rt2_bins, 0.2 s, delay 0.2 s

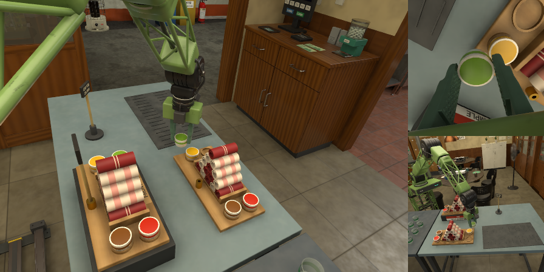R 1029 -58 75, 0 0 -100, 1 -100 0, 43. Base. Camera 385 -221 595, 79 11 -60, 21 -97 9

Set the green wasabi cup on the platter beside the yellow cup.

0 137 105 119 128 128 128 155 128 128 128
